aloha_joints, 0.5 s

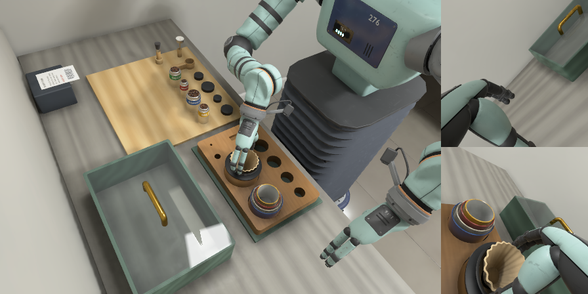R joints 49 13 -46 103 52 -99 69, 463 69 861, -2 8 -100, 87 49 2, 72, tips 13 -3 104, 20 82 105, 5 82 105. L joints 46 101 -39 118 92 -63 61, 480 382 1000, 0 0 -100, -100 0 0, 81, tips 13 10 103, 18 -89 104, 3 -89 105. Torso joints 232. Base. Camera 815 417 1529, -37 -49 -79, -85 53 8
[0.802, 1.755, -0.674, 2.064, 1.597, -1.093, 1.059, 1.00, 0.013, 0.010, 0.103, 0.018, -0.089, 0.104, 0.003, -0.089, 0.105, 0.852, 0.225, -0.795, 1.794, 0.901, -1.728, 1.209, 0.90, 0.013, -0.003, 0.104, 0.020, 0.082, 0.105, 0.005, 0.082, 0.105, 0.232, 0.000, 0.000, 0.000]

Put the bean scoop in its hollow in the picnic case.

[0.801, 1.755, -0.674, 2.064, 1.597, -1.093, 1.059, 1.00, 0.013, 0.010, 0.103, 0.018, -0.089, 0.104, 0.003, -0.089, 0.105, 0.853, 0.225, -0.795, 1.793, 0.901, -1.728, 1.209, 0.99, 0.013, -0.008, 0.104, 0.020, 0.087, 0.105, 0.005, 0.088, 0.105, 0.232, 0.000, 0.000, 0.000]
